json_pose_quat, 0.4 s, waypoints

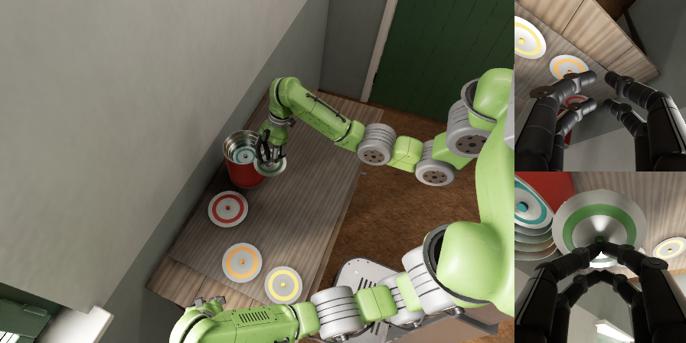R 583 -62 250, 11 35 -93, -95 32 1, 0, tips 18 -6 146, 18 9 147, -18 5 146, -18 -6 146. L 521 421 244, 25 -28 -93, 74 67 0, 8, tips 18 12 146, 18 -12 147, -18 -11 146, -18 11 146. Base. Camera 281 491 1167, 29 -46 -84, -90 -44 -6
{"right": {"position": [0.583, -0.062, 0.250], "rotation": [0.150, -0.573, 0.797, 0.113], "gripper": 0.000, "thumb": [0.018, -0.006, 0.146], "index": [0.018, 0.009, 0.147], "middle": [-0.018, 0.005, 0.146], "ring": [-0.018, -0.006, 0.146]}, "left": {"position": [0.521, 0.421, 0.244], "rotation": [0.173, 0.400, 0.896, -0.078], "gripper": 0.008, "thumb": [0.018, 0.012, 0.146], "index": [0.018, -0.012, 0.147], "middle": [-0.018, -0.011, 0.146], "ring": [-0.018, 0.011, 0.146]}, "base": [0.000, 0.000, 0.000]}

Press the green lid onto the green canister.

{"right": {"position": [0.678, -0.095, 0.264], "rotation": [0.154, -0.572, 0.798, 0.110], "thumb": [0.019, 0.019, 0.131], "index": [0.018, -0.026, 0.124], "middle": [-0.018, -0.027, 0.124], "ring": [-0.018, 0.027, 0.123]}, "left": {"thumb": [0.018, 0.012, 0.147], "middle": [-0.018, -0.012, 0.146], "ring": [-0.018, 0.012, 0.146]}}
